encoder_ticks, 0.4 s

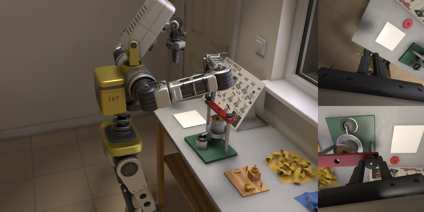R joints 102 12 -100 89 -78 83 -120, 433 7 238, 0 1 -100, -26 97 1, 33. L joints 96 73 -74 113 -80 109 61, 370 335 322, 0 0 -100, 33 -94 0, 12. Torso joints 464. Base. Camera -305 -1435 1074, 27 83 -48, 95 -31 -1
3208,2187,915,3059,1160,2992,682,33,3138,2878,1204,3330,1142,3288,2744,12,464,0,0,2048

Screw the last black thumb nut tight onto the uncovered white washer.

3210,2184,912,3058,1160,2994,704,0,3138,2877,1204,3330,1142,3288,2744,12,464,0,0,2048
